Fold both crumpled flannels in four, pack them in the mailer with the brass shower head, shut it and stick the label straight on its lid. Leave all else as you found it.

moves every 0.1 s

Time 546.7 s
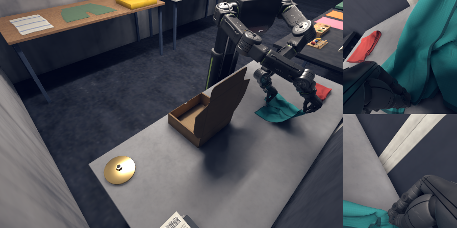C546 R673665420500600500595500468000t513532605i520537604m507541607r491536547l482535543e595604473 L654695473500600500400500496000t513464606i520459605m505461606r492467555l482467550e676601502

Lt501480492i497509496m499508495
Lr500500497
Ll501500498
Li498509496r500500498
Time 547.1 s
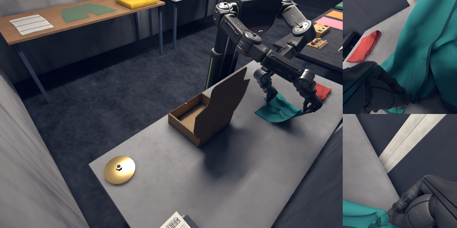C546 R673665420500600500595500468000t513532605i520537604m507541607r491536547l482535543e595604473 L654695473500600500400500496000t511461605i518460605m503462605r492467552l483467547e676601502

L500495502r500500498l500500498
L500485502r500500498l500500498e501487499
L501474502500501500500r500500498e503475499
Re504500501 L501467502500502500500t503484494m501507496r500500498l500499498e503469499
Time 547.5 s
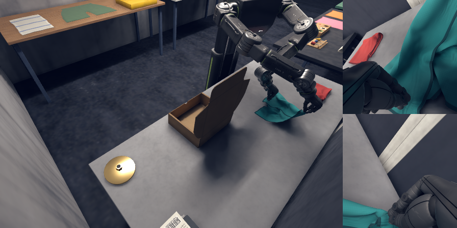C546 R673665420500600500595500468000t513532605i520537604m507541607r491536547l482535543e595603473 L654691474500600500400500496000t511460604i519460605m503462605r492467550l483467545e676598502

L503464503500505500500
L505465504500509500500r499499498
L508466505500514500500t501500500i501502499m500498500r499499499l500499499
L510467507501519500500t500502500i501499500m500496500r500499502l500500502e523470505
